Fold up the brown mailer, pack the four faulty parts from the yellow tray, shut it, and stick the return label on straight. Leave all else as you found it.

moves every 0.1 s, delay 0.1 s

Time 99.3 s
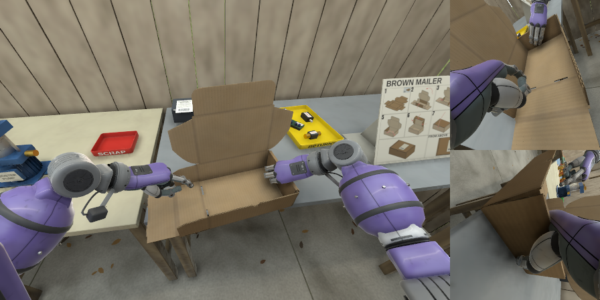C542 R544618348485580558403500475008t516538623i521559625m504563624r487560621e578581258 L457603321514598511423518439000t532422595i529390621m506459564r490463558e395584243 E519542

L453474492500490501500e493492475
Rt500508497 L454475493500490501500
L471484496
L489494500499498500500
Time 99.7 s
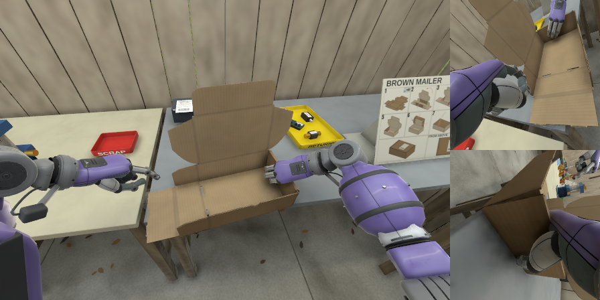C542 R544618348485580558403500475008t516538623i520559624m504563624r487560621e578581258 L440593318512598513431518430000t532422595i529390621m506459564r490463558e393581234 E519542

hold
hold
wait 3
L501500502
hold
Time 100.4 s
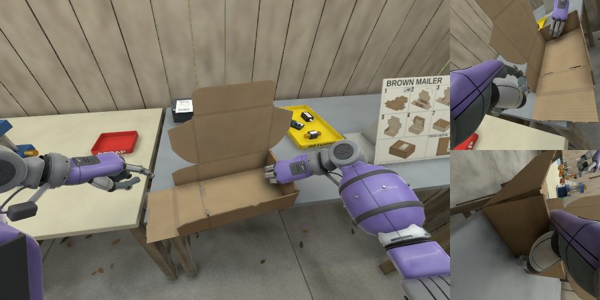C542 R544618348485580558403500475008t516538623i520559624m504563624r487560621e578581258 L440593318512598512431517430000t532422595i529390621m506459564r490463558e393581234 E519542

hold
hold
R500515499
R500516499
hold
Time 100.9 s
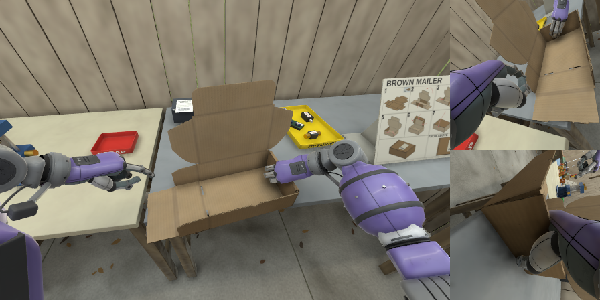C542 R544618348485580558403500475008t516538623i520559624m504563624r487560621e578581258 L440593318512598512431517430000t532422595i529390621m506459564r490463558e393581234 E519542

hold
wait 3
R500505499t501513495i500495498m500498499r500499500
R500496498t501516494i500494498m500497499
R501495494505501502500t501516494i500493498r501498499
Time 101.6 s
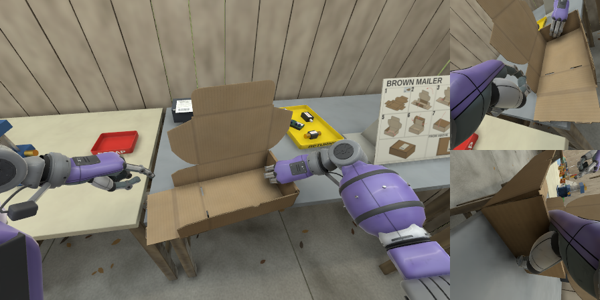C542 R543618348485580558403501475006t516540623i520559624m504562624r487561622e579581257 L440593318512599512431517430000t532422595i529390621m506459564r490463558e393581234 E519542

R502496489504504502500i500492497r501497499e505514480 L500500500
R502499486502506501500i500491497m500498499
R503499487502507501500
R503500487501507501500
